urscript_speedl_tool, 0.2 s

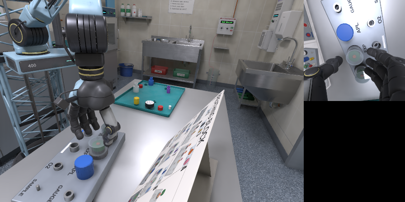R -142 317 412, 0 100 0, -83 0 56, 62, tips 0 -44 176, 30 41 178, 0 41 178, -30 41 178. Base. Camera 439, 3 43 90, 100 -6 0

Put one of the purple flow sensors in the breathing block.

speedl(in_tool([0.000, 0.000, 0.000, 0.00, 0.00, 0.00]), a=5)
rq_move(92)
set_thumb([0.000, -0.116, 0.025])
set_index([0.000, 0.176, 0.009])
set_middle([0.000, 0.115, 0.020])
set_ring([0.000, 0.182, 0.015])
set_base([0.000, 0.000, 0.00])
